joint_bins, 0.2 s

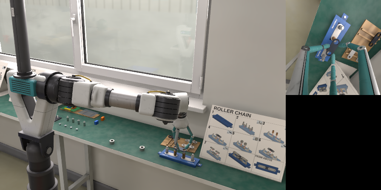R joints 77 84 -94 107 78 -66 31, 488 -536 68, 12 -1 -99, 99 -8 12, 36, tips 0 -21 200, 22 13 199, -24 13 199. Torso joints 361. Base. Camera -846 -948 893, 84 41 -35, 44 -90 1

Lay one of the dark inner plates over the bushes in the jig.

127 127 128 127 130 128 127 31 128 128 128 128 128 128 128 128 128 128 128 128 128
